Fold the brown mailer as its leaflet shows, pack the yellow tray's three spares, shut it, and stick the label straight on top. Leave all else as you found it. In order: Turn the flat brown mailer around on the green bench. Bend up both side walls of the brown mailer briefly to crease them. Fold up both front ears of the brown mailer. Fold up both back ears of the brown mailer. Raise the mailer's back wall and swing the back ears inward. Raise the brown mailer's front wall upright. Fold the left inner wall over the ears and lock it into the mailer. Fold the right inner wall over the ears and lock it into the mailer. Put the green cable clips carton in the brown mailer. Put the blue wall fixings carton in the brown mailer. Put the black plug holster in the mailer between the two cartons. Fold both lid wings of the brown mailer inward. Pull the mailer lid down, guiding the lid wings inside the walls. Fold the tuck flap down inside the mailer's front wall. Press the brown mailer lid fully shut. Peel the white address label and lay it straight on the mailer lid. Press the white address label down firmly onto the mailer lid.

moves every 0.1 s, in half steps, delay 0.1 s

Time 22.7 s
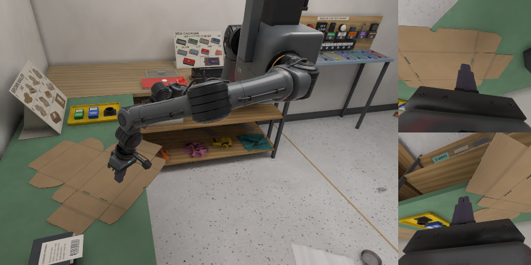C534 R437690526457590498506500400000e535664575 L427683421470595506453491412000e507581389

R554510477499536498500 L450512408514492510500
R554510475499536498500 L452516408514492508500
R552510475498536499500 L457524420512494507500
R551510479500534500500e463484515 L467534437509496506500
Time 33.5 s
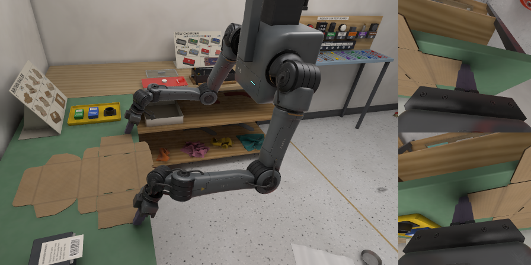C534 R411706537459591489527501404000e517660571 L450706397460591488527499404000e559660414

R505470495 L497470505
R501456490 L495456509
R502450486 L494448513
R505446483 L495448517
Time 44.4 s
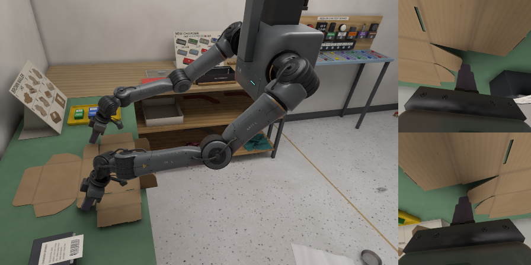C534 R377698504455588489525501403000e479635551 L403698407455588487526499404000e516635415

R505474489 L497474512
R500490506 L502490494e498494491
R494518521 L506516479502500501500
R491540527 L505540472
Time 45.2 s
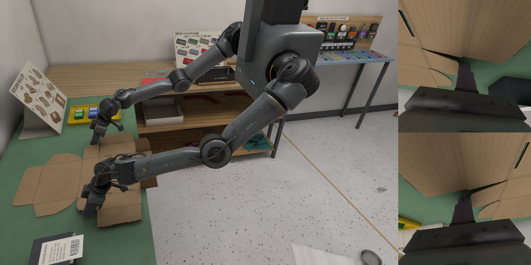C534 R376705507455588488526500403000e479634551 L404705404455588488526500403000e515634415

R504490486 L495488511
R505476483 L495474517
R506462477 L496462524
R509452467 L491454535
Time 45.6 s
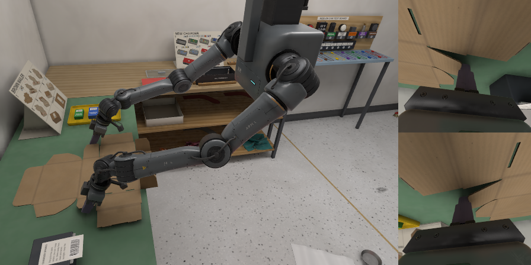C534 R377700503455588488526500403000e480635550 L403700407455588487527500404000e515634415

R512456456 L488456546
R514464448 L487464555
R518478439 L487480563
R520492433500500500500 L484494566
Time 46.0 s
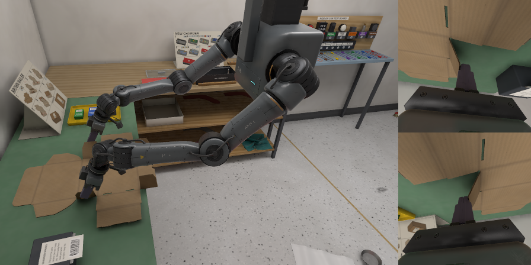C534 R379692493455588488526500403000e480635546 L400692418455588488526500403000e513634419

R518506432 L482504568
R517518436 L483518564
R514536446 L487536555
R514548456 L490548545
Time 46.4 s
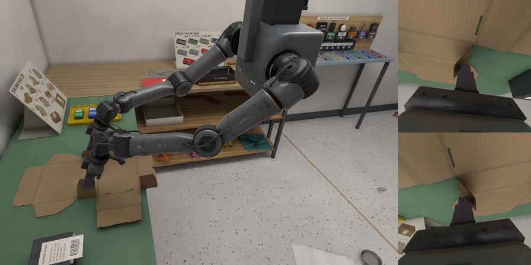C534 R383696479455588488526500403000e480632537 L396696431455588488526500403000e509631428

R509548473 L493548527
R504538486 L498538514
R501522496 L501520504
hold
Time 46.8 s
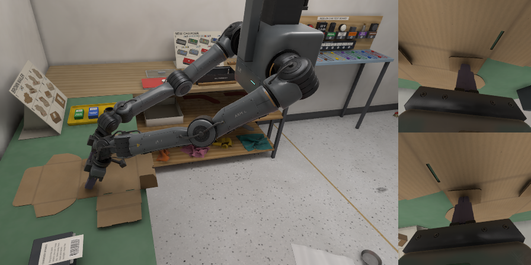C534 R384703475455588488526500403000e480629531 L395703435455588488526500403000e506628433

hold
R510504503 L508504502
R517504505 L517506505
R525506507 L525506507
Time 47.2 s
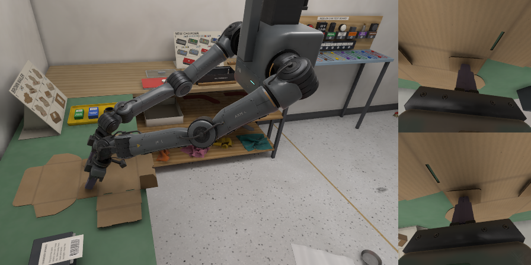C534 R385703475454588488526500403000e481631533 L396703436454588488526500403000e508630432

R527506507 L527506507
R527504507e511524528 L525506507
R523502506e508520523 L523502506
R515490506e508514517 L518488503
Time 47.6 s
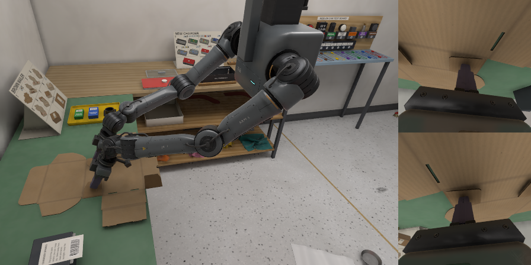C534 R390703477454588488526500403000e484637539 L401703437454588488526500403000e513636429

R506472510 L510470492
R493452525 L505452472
R486442544 L510444455e516508465
R490452561 L526454441
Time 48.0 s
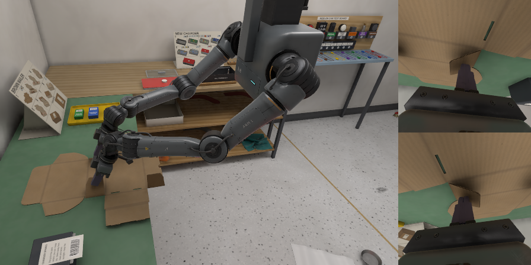C534 R390696481455588488526500403000e485639542 L403696433455588488526500403000e515638426

R495468571502498501500 L543470439501500496500
R502476554506488500500 L568490479503500490500
R502476530511476499500 L584504525504500485540
R501476513513470497500 L575518559505500483540
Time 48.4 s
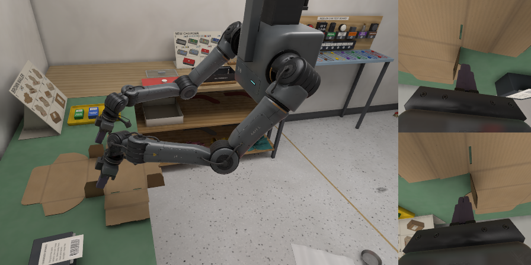C534 R389688493456589487535504406000e486642551 L417691427460591490526500403000e526647422

R500478506513470497500 L557526580505500483540
R499480502513468497500 L542530592504500485540
R500482500513468497540 L532536596504500486540
R501486498513468497540 L525542583503500488540
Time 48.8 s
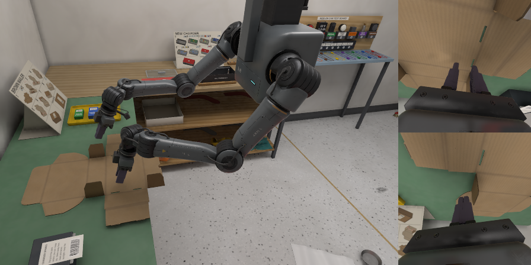C534 R389684494460591486554511417000e484640550 L426696443470595492526500403036e529651429

R500492494513468497540 L518546563503500490540
R497496489513468497540 L512540534502500494526
R495500486513470497540 L510532511
R496502482513470499540 L509524498
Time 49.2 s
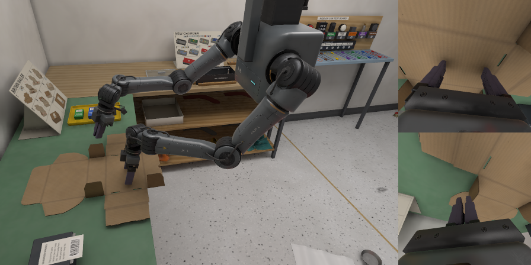C534 R389682492466593487575518436024e478633547 L430706455475597493526500403084e530651434

R499506481513468499540 L509520496
R499508481513468497540
R498508483515468498527
R498506483513468497500
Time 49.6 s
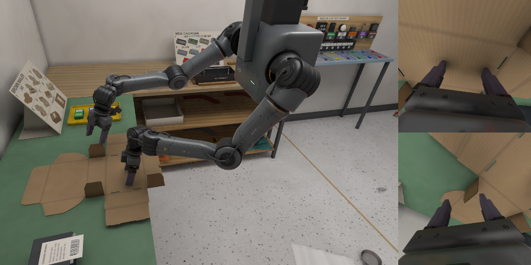C534 R388683488470595489588523459080e474626543 L430706455475596493526500403084e530652434

R498508483513470497500
R499506481513470497500
R501508482513470497500
R499516487511472499500
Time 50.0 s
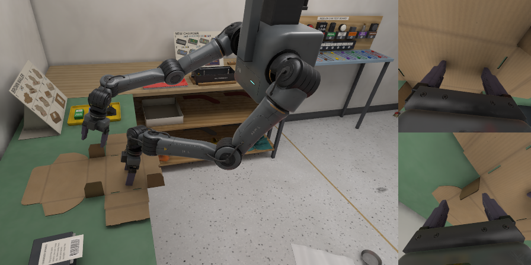C534 R387685484474596492595524483080e470616537 L430706455475596493526500403084e530652434

R501528490508478500500
R502548494506490500500
R503560497
R504556499500500500500e511508480
